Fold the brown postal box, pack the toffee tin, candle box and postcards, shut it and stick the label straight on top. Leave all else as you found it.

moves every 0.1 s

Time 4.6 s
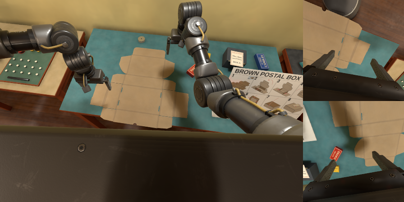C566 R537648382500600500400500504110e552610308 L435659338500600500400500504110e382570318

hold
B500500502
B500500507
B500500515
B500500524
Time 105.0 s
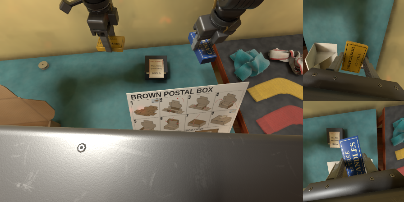C566 R545599346494597523597500523051e605513317 L465599349500600500507500600057e412509327

R500497500e501497500 L500497499e499497500
R500491500e501491500 L500491500e499491500
R500482500e501483500 L500482500e500482500
R500476499e501477499 L500476499e500477499
R500474499e501475499 L500474499e499476499
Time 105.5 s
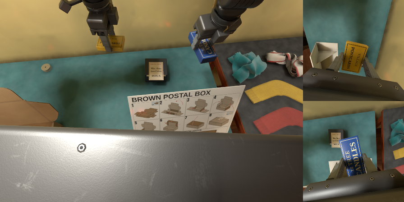C566 R545598346494597523597500523051e605514317 L465598349500600500507500600057e412510326

R500477499e500477500 L500477499e499478500
R499484500e500483501 L500484500e500482501
R499493500
hold
hold
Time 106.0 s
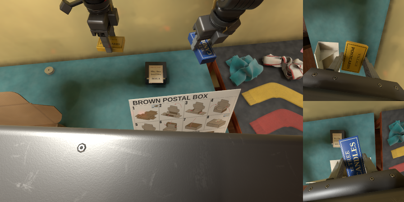C566 R545599346494597523597500523051e605513317 L465599349500600500507500600057e412509327

hold
hold
hold
B500500497
B499500490
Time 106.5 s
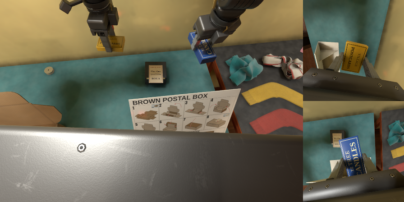C566 R545599346495597523597500523051e605513318 L465599349500600500507500600057e412509326

B498500481
B497500471
R503499498 B496500462
B495500454
L502499499 B494500447
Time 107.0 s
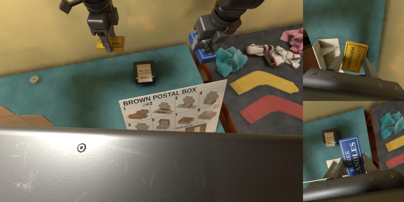C566 R545599346494597523597500523051e603513319 L465599349500600500507500600057e410509325

B493500439
B493500432
R501499499 L501499499 B492500428
B492501423
B491501418
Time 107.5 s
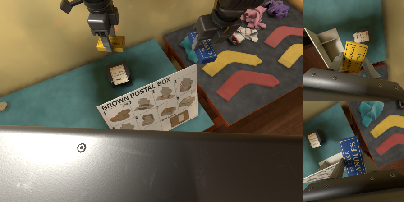C566 R545599346494597523597500523051e605513317 L465599349500600500507500600057e412509326

L501499499 B491501416
B491501414
R500499499 B491501413
B491501413
B490501414
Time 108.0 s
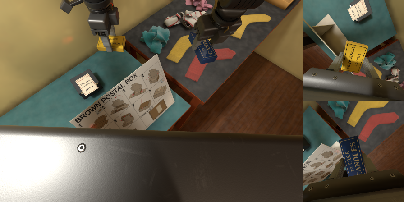C566 R546599346494597523597500523051e602513321 L466599349500600500507500600057e409509324

B491501417
B491501421
B492501426
B493501431
B494501435
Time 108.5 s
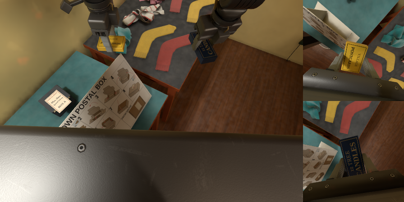C566 R546599346494597524597500523051e603513320 L466599350500600500507500600057e410509325

B494501443
L499500500 B494500451
R499499499 B495500459
R498499499 B497500466
B498500475
